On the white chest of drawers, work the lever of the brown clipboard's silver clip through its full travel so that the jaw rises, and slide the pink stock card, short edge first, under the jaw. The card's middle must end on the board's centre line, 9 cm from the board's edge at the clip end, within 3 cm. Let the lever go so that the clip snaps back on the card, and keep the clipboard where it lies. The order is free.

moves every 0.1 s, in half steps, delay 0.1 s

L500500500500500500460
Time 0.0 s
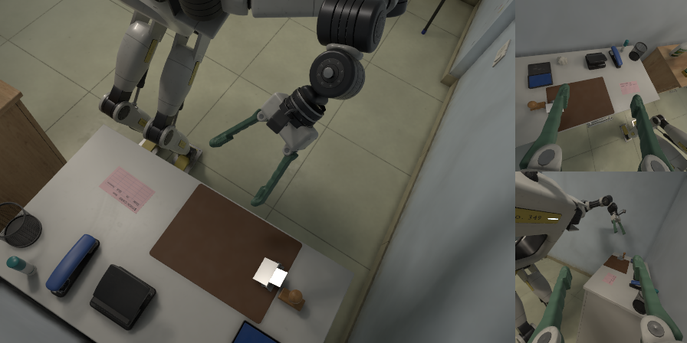C564 R349663390599507487490463407124e264672478 L504664325442573464441493580124e576629420

L484512504505496502460
L463532509515492507460
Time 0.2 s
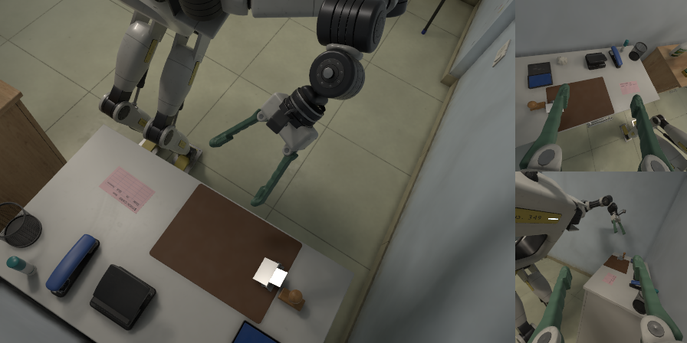C564 R349663390599507487490463407124e264672478 L504665325442573464440493580124e576629420

L439554513527486510460
L419570516534482513460
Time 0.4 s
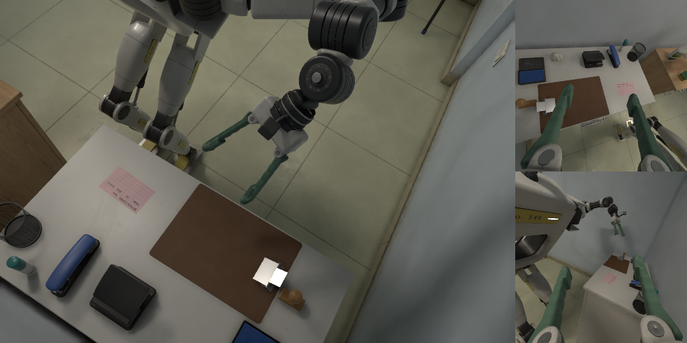C564 R349663390599507487490463408124e264672478 L497671327441574468437482575097e576631416

L407578520537480514460
L407578520538480516460
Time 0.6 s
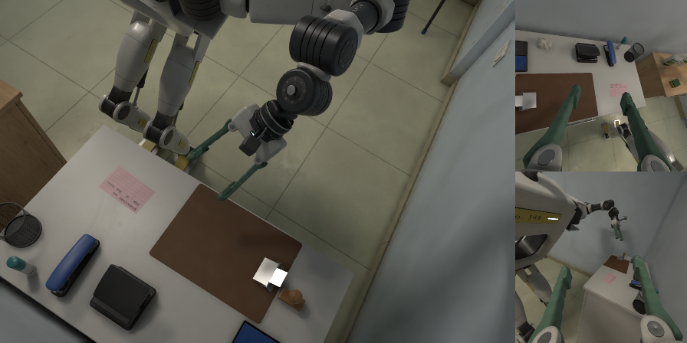C564 R349663389599507487490463407124e264672478 L486680329439575475433468566068e576633410

L408578522536480517472e491524444
L407578520535480515500e489526438
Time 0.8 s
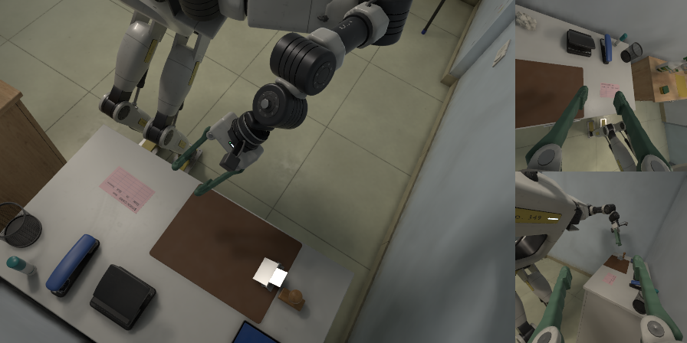C564 R349663389599507487490463407124e264672478 L479686331437575479431458558046e575634407

L407576520534480513500
L407578520534480513500
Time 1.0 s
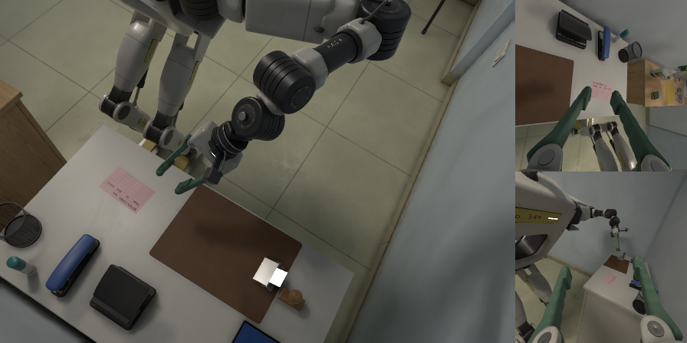C564 R349663390599507487490463407124e264672478 L468695333434574484429447547040e574637400

L407576520533482514500
L407578520531482515500
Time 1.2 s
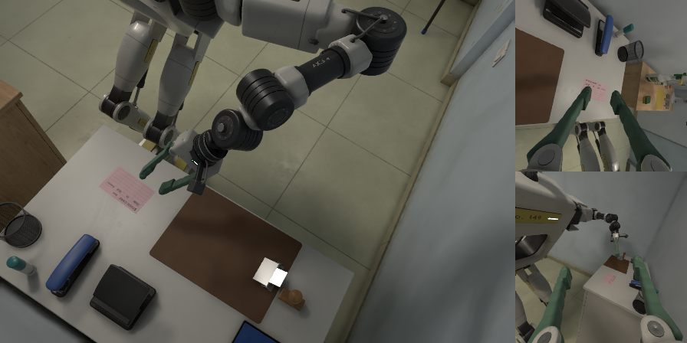C564 R349663389599507487490463407124e264672478 L458703335432572489429438534040e571639392

L409578520531482515500
L409576520531482515500
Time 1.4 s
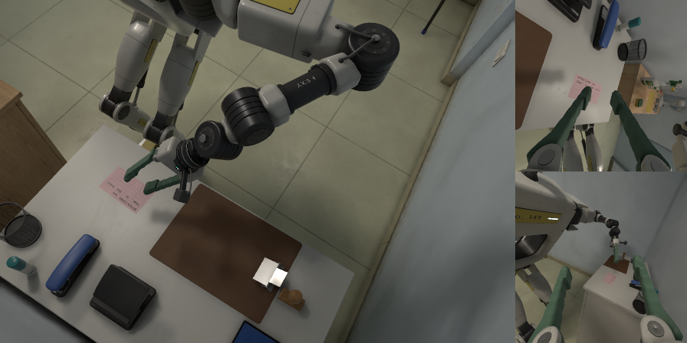C564 R349663390599507487490463407124e264672478 L445714338428569494431430518040e566644380

L419568516527484511500
L434556513522486509500
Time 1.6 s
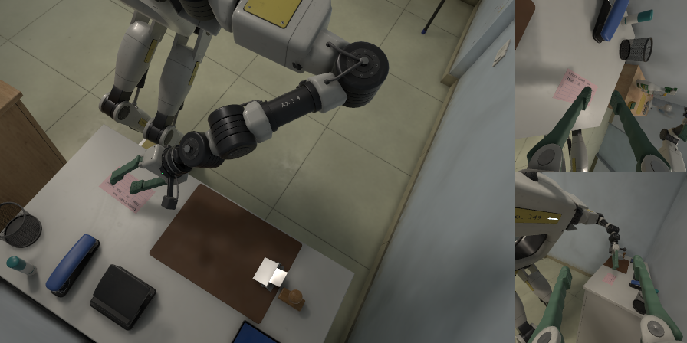C564 R349663389599507487490463407124e264672478 L438720340426567497433426508040e563647376

L460536508513492506500
L484516502
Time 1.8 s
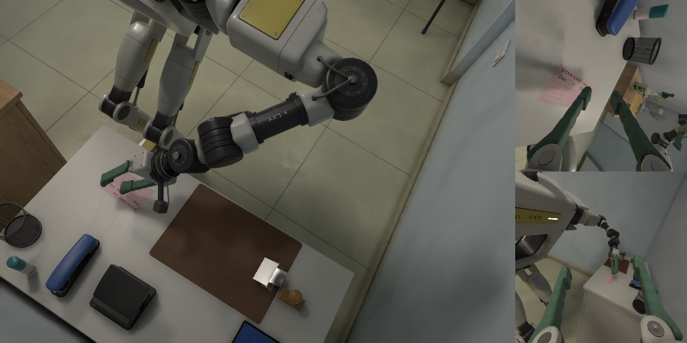C564 R349663389599507487490463407124e264672478 L431726341424564499436423499040e558652368

hold
L500500500500500500500
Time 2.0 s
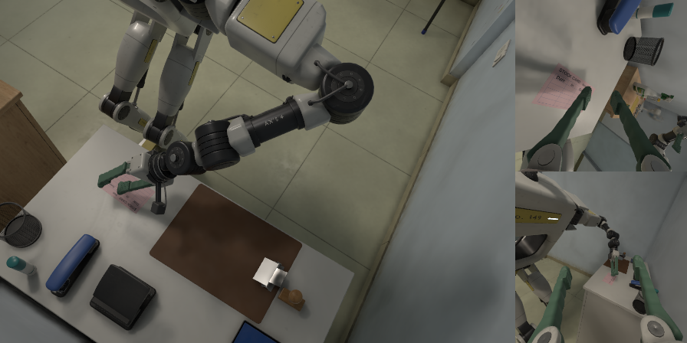C564 R349663390599507487490463407124e264672478 L430726341423564499436423499040e558653368

hold
hold
L503520501500498500500
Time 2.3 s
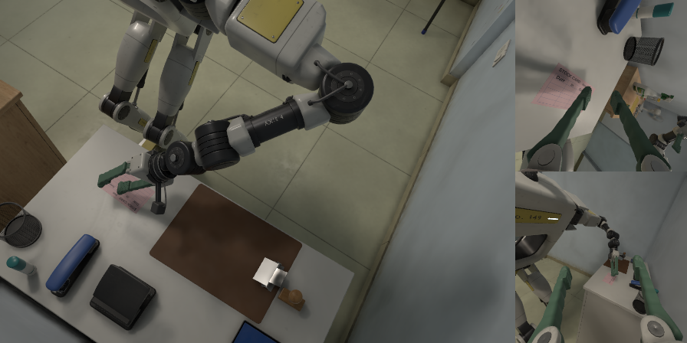C564 R349663389599507487490463407124e264672478 L430726341423564499436423499040e558653368

L503538501
L503540501
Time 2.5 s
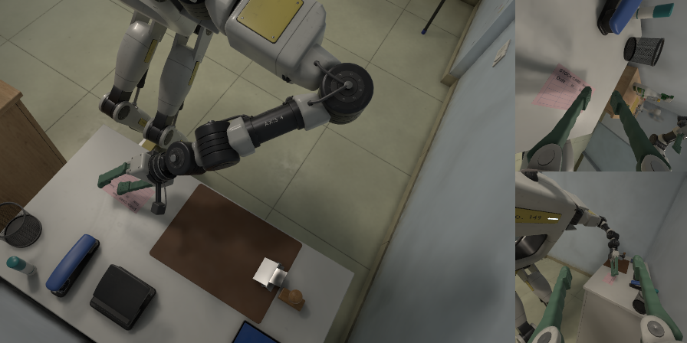C564 R349663390599507487490463407124e264672478 L431729342423564498436423498040e557654367

L504530499
L512518510500508500500
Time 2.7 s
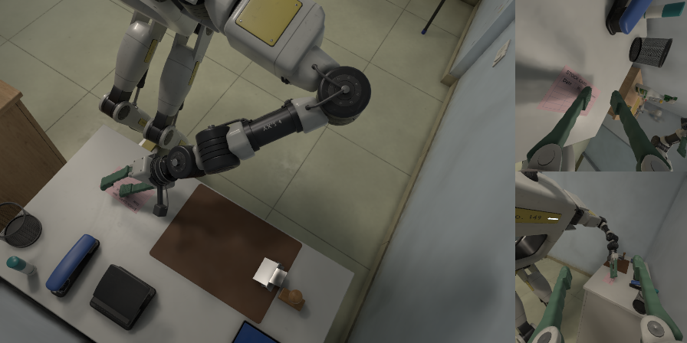C564 R349663389599507487490463407124e264672478 L431733342423564498436423498040e557655367

L525506521500516500500
L539508531499524498500
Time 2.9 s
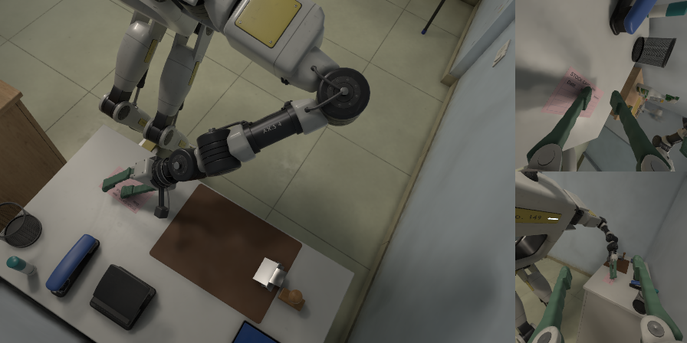C564 R349663390599507487490463408124e264672478 L432734343423564501436423501039e558654368

L547508536501530497500
L550506539502532499500
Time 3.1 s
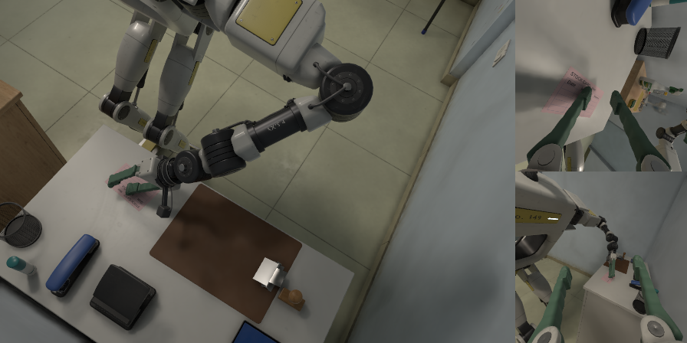C564 R349663390599507487490463408124e264672478 L436734346424564508436423508039e559653370

L551506541502532499500
L551506541502532499500
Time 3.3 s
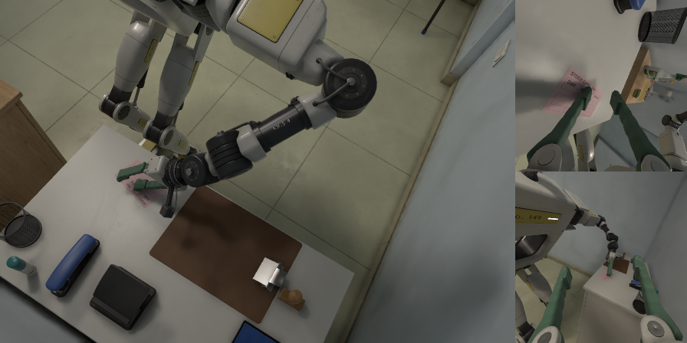C564 R349663390599507487490463407124e264672478 L442734350425564517438423515039e561651372

L551506541501532497500
L551506541501532497500
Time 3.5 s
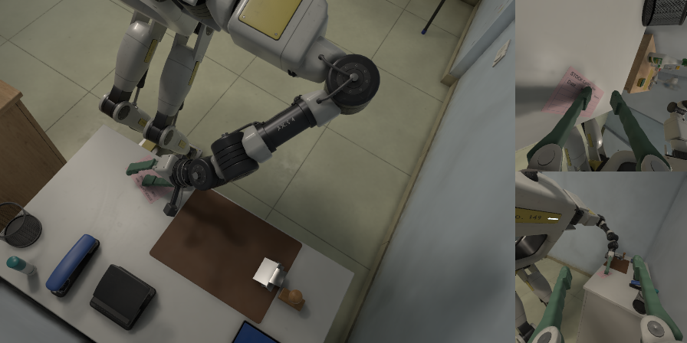C564 R349663390599507487490463408124e264672478 L447734355427564526440423522039e561650373

L550506539502532499500
L542506534502528499500
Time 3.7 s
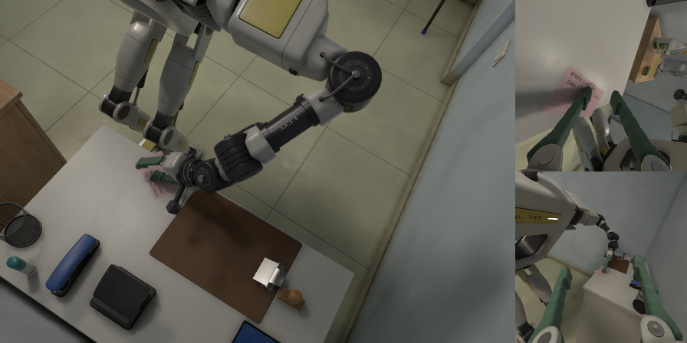C564 R349663390599507487490463408124e264672478 L452734359431564534443423529039e562650373

L532506525501522497500
L518506515501512497500
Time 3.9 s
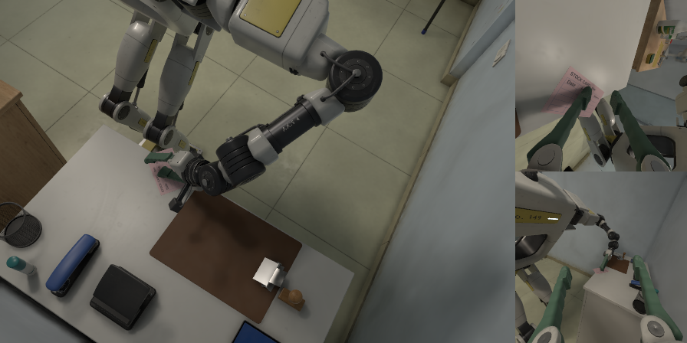C564 R349663390599507487490463408124e264672478 L456734362434564540446423535039e562650373

L509506507
hold
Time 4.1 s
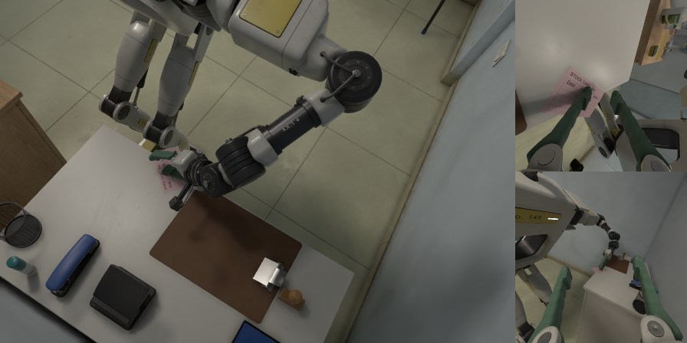C564 R349663390599507487490463407124e264672478 L457734363436564542447423536039e562650373

hold
hold
